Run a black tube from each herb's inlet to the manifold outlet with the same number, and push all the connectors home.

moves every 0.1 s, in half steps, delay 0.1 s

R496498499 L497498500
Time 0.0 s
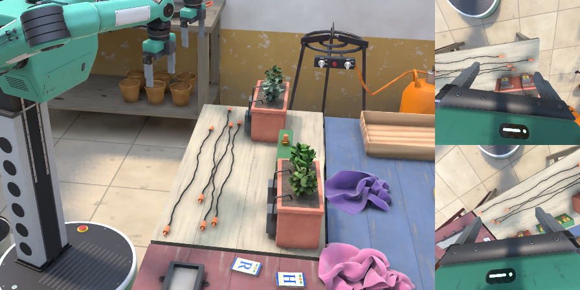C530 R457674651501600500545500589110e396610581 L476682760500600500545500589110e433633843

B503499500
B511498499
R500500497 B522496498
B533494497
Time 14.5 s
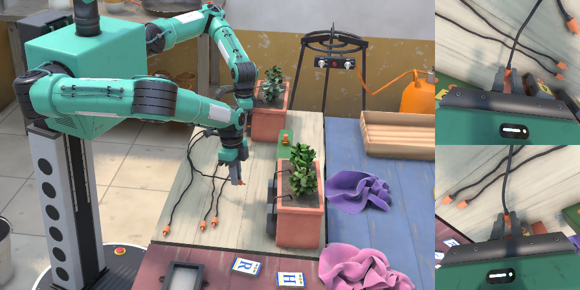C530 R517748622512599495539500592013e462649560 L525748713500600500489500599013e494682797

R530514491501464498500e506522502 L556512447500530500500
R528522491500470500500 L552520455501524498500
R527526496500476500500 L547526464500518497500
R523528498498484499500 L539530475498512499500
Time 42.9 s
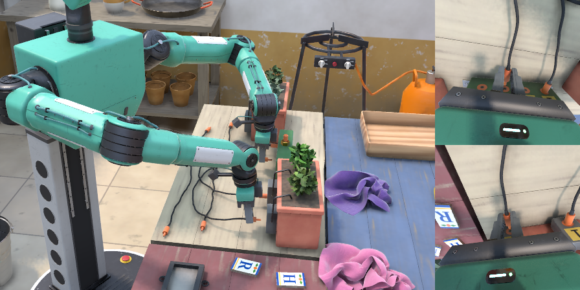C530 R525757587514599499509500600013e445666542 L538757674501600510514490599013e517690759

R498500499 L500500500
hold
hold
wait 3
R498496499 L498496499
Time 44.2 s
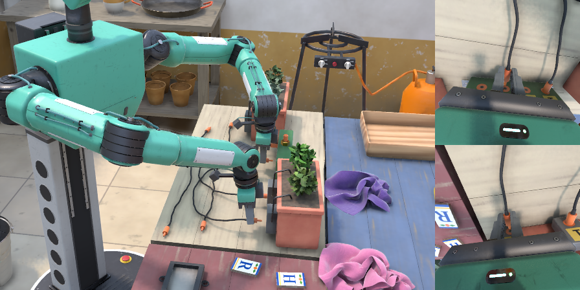C530 R525758587514599499509500600013e445666543 L539757674502599510514490598013e518691758

L512500502
L514500499
L515498497
L514498499
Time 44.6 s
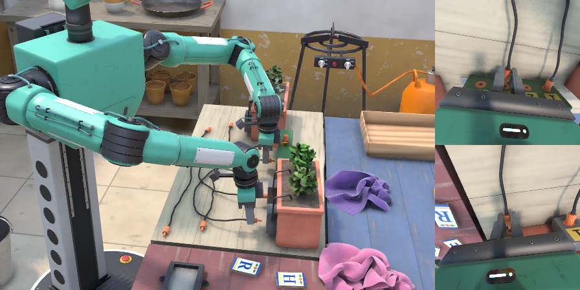C530 R525758587514599499508500600013e445666543 L542757674501599510514490598013e518691757

L514498499
L515500497
L515500497
hold
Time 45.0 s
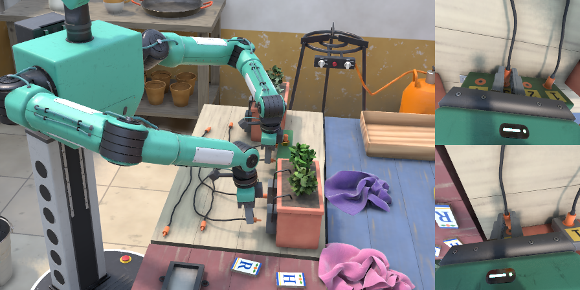C530 R525757587514599499508500600013e445666543 L543757674501599511514489598013e518692757

hold
hold
L511498496
L515498497498500496500
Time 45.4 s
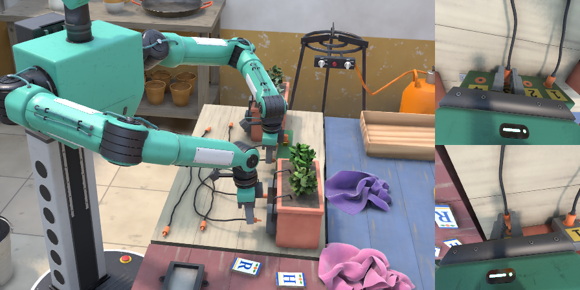C530 R525757587514599499508500600013e445666543 L544757674500599511514489598013e518692756

L524498496498500493500
L532496495498500490500
L535496495
L538496495497500487500
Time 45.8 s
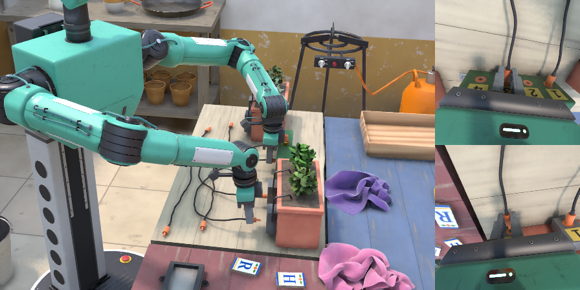C530 R524757587514599499508500600013e445666543 L545757673500599511514489598013e519692756

hold
hold
hold
L521496496498500493500
L514496499
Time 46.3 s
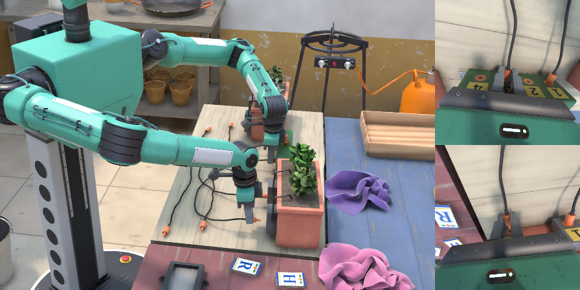C530 R525757587514599499508500600013e445667543 L545757673501599511514489598013e519692756

L507496498498500496500
L498496499498498499513e502490501
hold
hold
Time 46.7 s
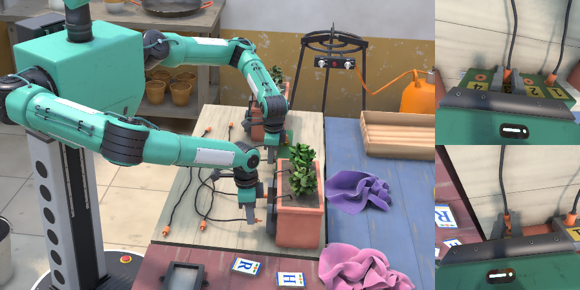C530 R526758587514599499509500600013e445666543 L546757673501599510513490599026e519691756

hold
hold
L494494501
L496488499
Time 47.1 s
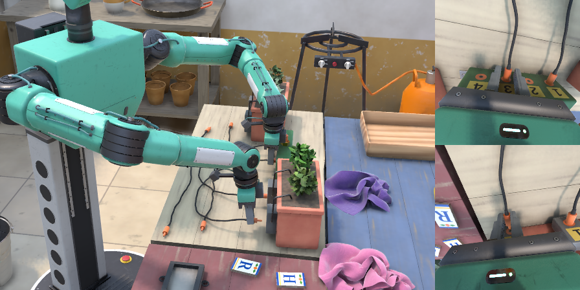C530 R525757587514599499508500600013e445666542 L545756673501599510513490599026e519691757

L496474499
L496458499
L495440496
L495428491499500502474
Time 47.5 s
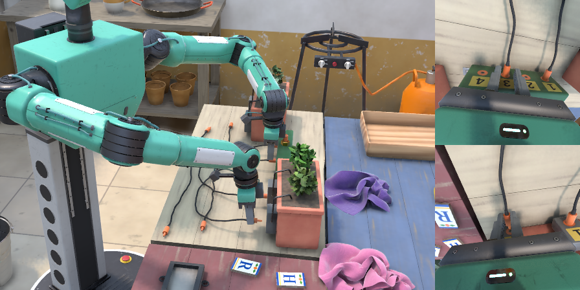C530 R525758587514599499509500600013e445666543 L545750673501599510513490599026e519689757

L501418477496500502500
L508414465493500505500
L515414450492500506500
L519414438491500508500
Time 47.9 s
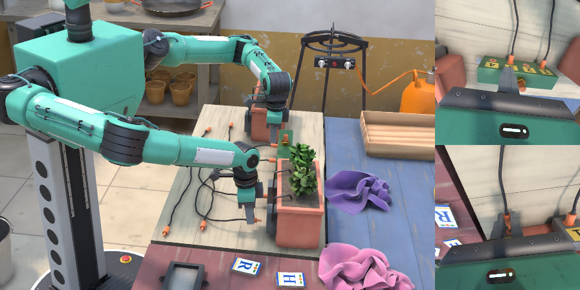C530 R525757587514599499508500600013e445666543 L546733668499600507514494599000e521687755

L522414428488502508500e540510429
L525416425487502510500e541488430
L525420425487500510500e541468430
L526424423488500508500e538462431
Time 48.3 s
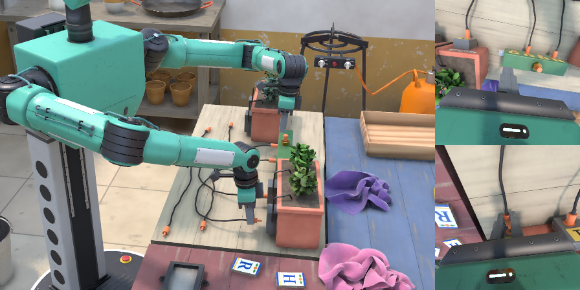C530 R525758587514599499508500600013e445666543 L552713651491600497515504599000e531686738

L530436419487500507500e535466425
L532450413487500507500e530482419
L533468406487500507500
L535484400487500507500
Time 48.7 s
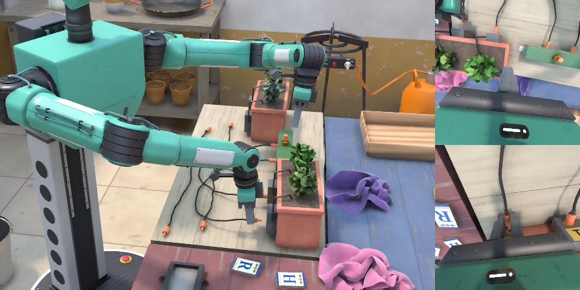C530 R525757587514599499508500600013e445666543 L559703632485598488514514598000e538681721

L538494397488500508500
L539498395488500508500
L539498392487500507500
L537500394487500507500
